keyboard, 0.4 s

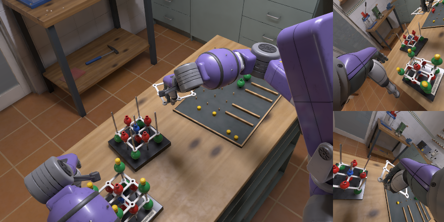R -23 752 759, -2 100 5, -34 -6 94, 2, tips 15 39 124, 24 55 126, 6 55 125, -10 43 56. L -271 701 410, 0 100 0, 30 0 -95, 96, tips 15 12 123, 21 -106 124, 4 -106 125, -13 -107 122. Base. Camera 978, -4 73 68, 100 6 0

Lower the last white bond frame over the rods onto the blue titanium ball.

R> a65 s42 q11 x2
